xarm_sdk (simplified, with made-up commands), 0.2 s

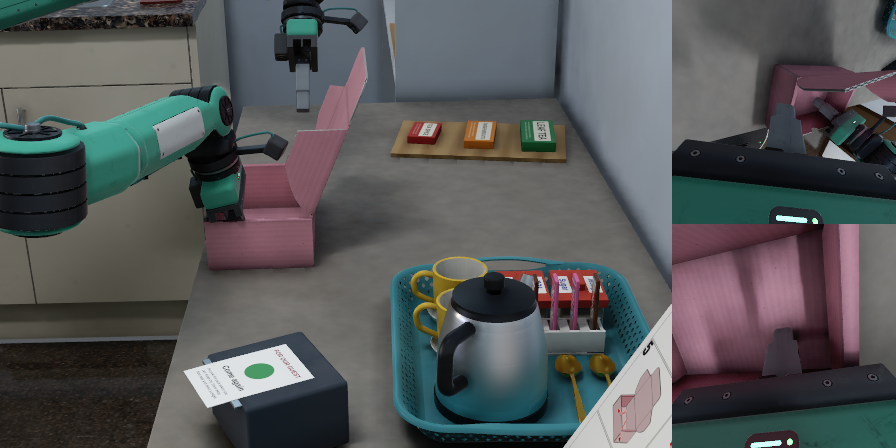R 612 -13 816, 21 14 -97, 3 -99 -13, 0. L 693 225 944, -1 -59 -81, 3 -81 59, 0. Base. Camera 773 -1409 1460, -2 91 -41, 100 1 -3
right.set_servo_cartesian([611.6, -12.9, 816.5, -172.1, -12.5, 0.2])
right.set_gripper_position(0)
left.set_servo_cartesian([693.0, 225.2, 943.7, 143.8, 1.4, 0.9])
left.set_gripper_position(0)
base.move(0.0, 0.0, 0.0)

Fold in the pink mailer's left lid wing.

right.set_servo_cartesian([611.5, -12.4, 801.8, -172.2, -12.2, 0.3])
left.set_servo_cartesian([699.7, 224.8, 944.0, 142.2, 4.5, 0.5])
base.move(0.0, 0.1, 0.0)
